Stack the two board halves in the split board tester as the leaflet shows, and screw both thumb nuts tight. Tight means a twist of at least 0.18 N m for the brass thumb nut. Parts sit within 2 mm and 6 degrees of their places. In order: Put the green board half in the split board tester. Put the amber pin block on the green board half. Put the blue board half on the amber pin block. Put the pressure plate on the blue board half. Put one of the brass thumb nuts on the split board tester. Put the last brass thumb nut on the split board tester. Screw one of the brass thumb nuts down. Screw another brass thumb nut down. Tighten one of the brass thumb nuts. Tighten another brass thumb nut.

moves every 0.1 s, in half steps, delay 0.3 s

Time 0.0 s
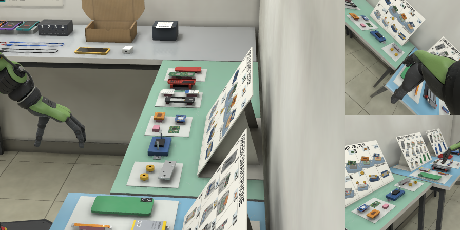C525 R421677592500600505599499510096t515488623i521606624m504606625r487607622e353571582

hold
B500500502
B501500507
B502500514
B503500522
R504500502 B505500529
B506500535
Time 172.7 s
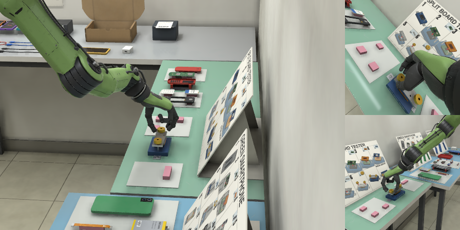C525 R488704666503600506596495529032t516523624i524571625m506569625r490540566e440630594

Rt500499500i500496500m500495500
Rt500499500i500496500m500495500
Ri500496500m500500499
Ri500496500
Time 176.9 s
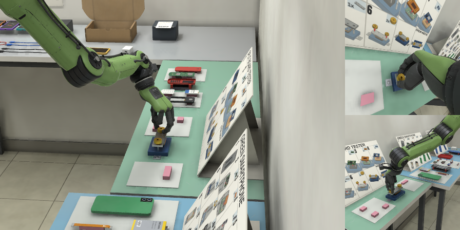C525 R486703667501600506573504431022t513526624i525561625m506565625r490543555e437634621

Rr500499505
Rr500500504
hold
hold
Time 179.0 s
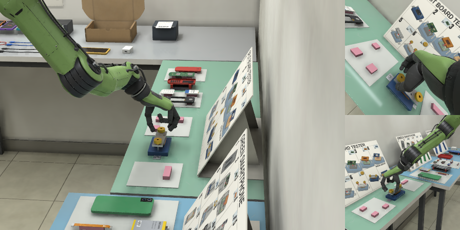C525 R488703666502600505598497519040t515519624i524575625m506574625r490540566e439631597

Rt501506499i499498500m500497499
Rt500502500i500498500m500499500
Rt501507499i500497500m500496499
Rt501515496i499493498m500492497r500500497
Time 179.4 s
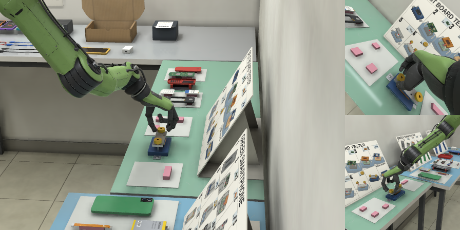C525 R488704666502600505598497519031t515524624i524571625m506569625r490540566e439631597

Rt502522493i499490497m499489496
Rt499497501i500498501m500502502r500500501
R502500501t499496501i501506502m500503502
Rt500506499i500502501m500498500r500500501
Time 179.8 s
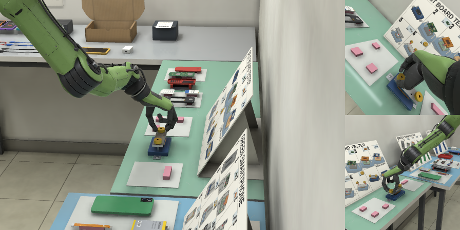C525 R487704666502600505598497519020t516529623i523565624m506564624r490540564e439631597

Rt501517495i499495498m500493497r500500497
Rt502526491i499488496m500488495
Rt502524492i499490497r500500497
Rm499489496r500500497
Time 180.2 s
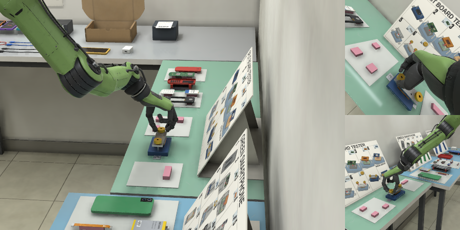C525 R488704666502600505598497519022t515528624i523566625m506564625r490540565e439631597

hold
Ri499494498r500501497
Rr500501497
R502498501500504500500
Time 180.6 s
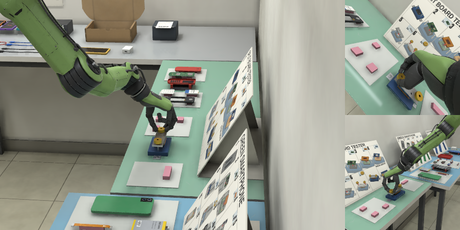C525 R487704666502600505598497519017t515530624i523562624m506563624r490540561e439631597

R504498502500524504500
R504500500499544506500i499493498r500501499
R504498500501554507500
R505498498499558506500
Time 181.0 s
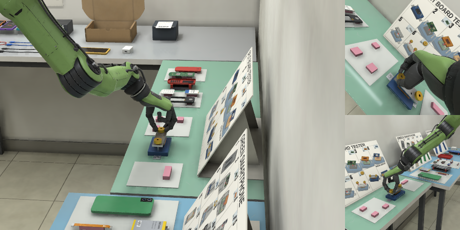C525 R487704666502600505599498515017t515530624i523562624m505562624r490541557e439631597

R504498497500558504500t507523492r500501499
R504498497501554503500
R503498499499542502500
R504498502499528502500t511523492
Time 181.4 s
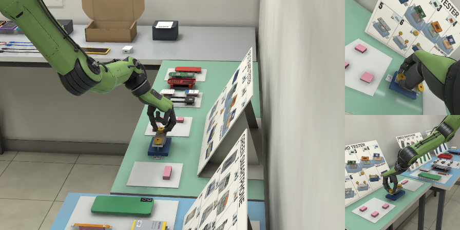C525 R486704666498600505597503476016t510531623i524562624m505562624r490542557e438634606

R504498502500522500500
R504496502500520500500
R504498502500520500500t513523492i498492498m500493497
R505498503500520500500
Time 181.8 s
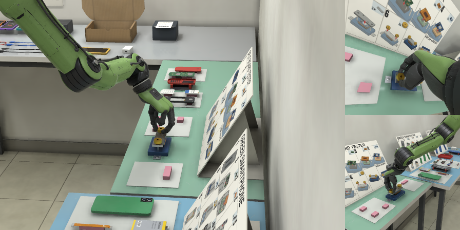C525 R486704666498600506587504451015t509531623i524562624m505561624r490543556e437634614

hold
Rt515523492i497491497
hold
Rt516523491
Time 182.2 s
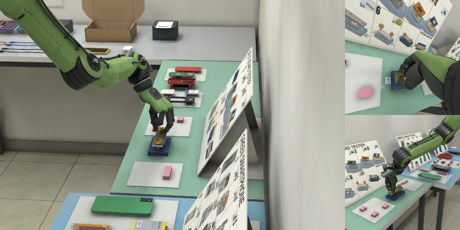C525 R486704666499600506580504440015t509531623i524562625m505560624r490543556e437634617

R500500500500500500500
hold
hold
R504500502t515523491i498488496m501495498
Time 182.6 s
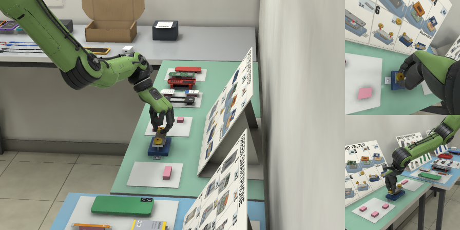C525 R485704666499600506580504440015t510531623i523563625m505559624r490543556e437634618

R500500500500500500500
hold
hold
hold
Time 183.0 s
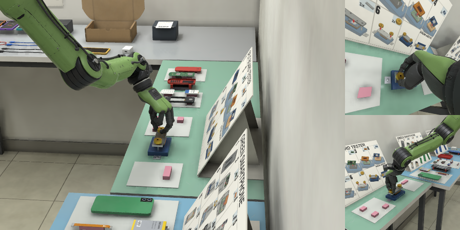C525 R485704666499600505581504441015t512531623i524564625m506559624r490543556e437634617

Rt513522492
Rt507511497i498494498m500498499
Rt500499500i500501500m500501500
Rt500498500i500502500m500502500
Rt500498500i500503500m500503500
Rt501497500i500504500m500504500
Rt502491500i500508500m500511501r500499503
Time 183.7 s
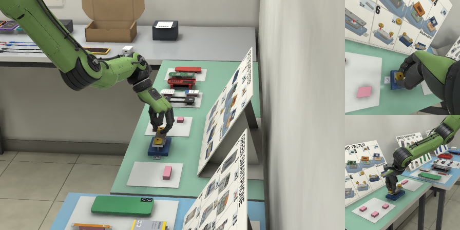C525 R485704666499600506581504441018t513530624i524565625m506560624r490543556e437634616

Rt503489500m500513501r500498506
Rt502492500m500509501r500497507
Rt501497500r500499506
Ri499501500r500500504
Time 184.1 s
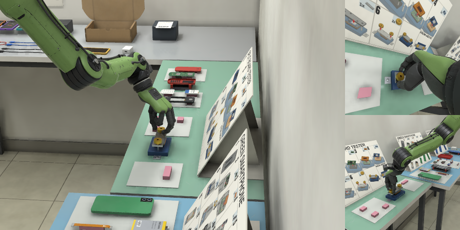C525 R485704666499600506581504441031t514523624i524571625m506568624r490542558e437634617

hold
R500500500
Rr500500501
hold
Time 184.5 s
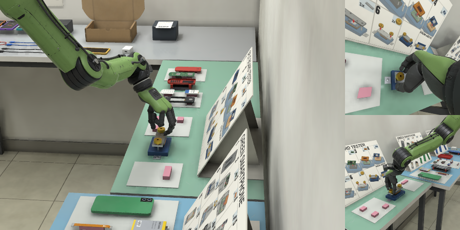C525 R485704666499600506581504441041t515518624i524574625m506574625r490541565e437634617

Rm500501500
R502490501501502498500
R504476504499504497500
R502466501497504496500
R496462496497500496500t500499500i500502500m500502500
R486462484496496494500t500491500i500510500m500509500
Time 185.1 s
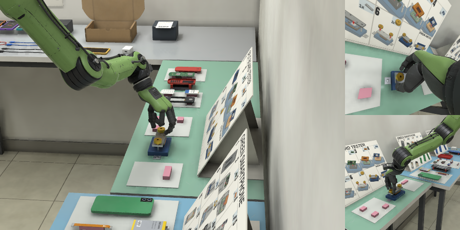C525 R486702666500600506580503440042t515518624i523575625m506575625r490541566e437634617

R474464471496492494500t500497501i500505501m500505501
R463466462496488496500t500492500i500508500m500507500
R458466459496486496500t500491500i500506500m500507500
R456468458496486496500i500508500m500508500
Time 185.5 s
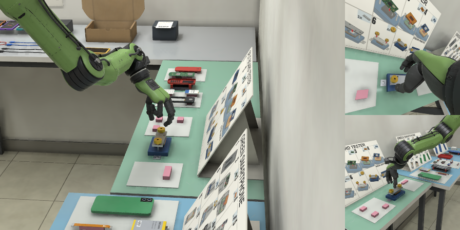C525 R484694664504600504581499441051t515514624i524580625m506580625r490541566e438633613

R459468457496488496500t500490500i500510500m500510500
R466474465497490496500i500507500
R474480476499492497500
R485488486
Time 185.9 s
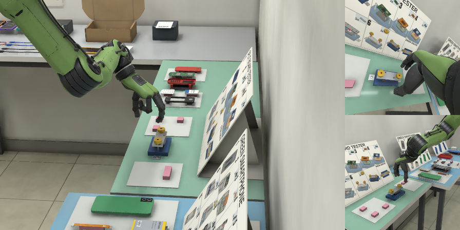C525 R475687655508600501586494449069t515505624i524589625m506589626r490541566e439632599

hold
hold
hold
hold
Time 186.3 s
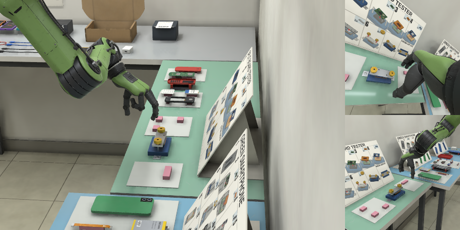C525 R471683650510599501588492454080t515499624i524594625m506594625r490541566e440629591

hold
R498500499500498500500
hold
hold
hold
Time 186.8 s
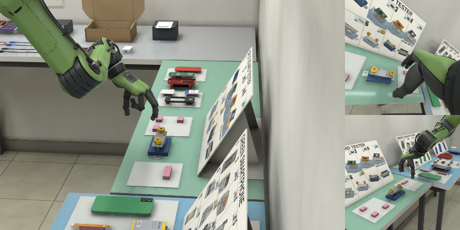C525 R471683650510600501588492454080t515499624i524594625m506594625r490541566e440629591

hold
hold
hold
hold
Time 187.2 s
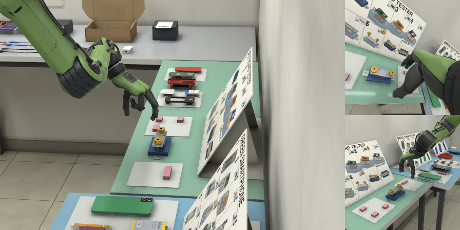C525 R471683650510600501589492454080t515499624i524594625m506594625r490541566e440629591

hold
hold
hold
hold
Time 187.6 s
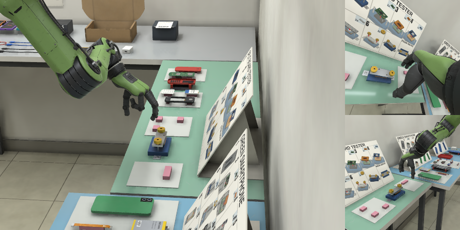C525 R471683650510600501589492454080t515499624i524594625m506594625r490541566e440629591

done
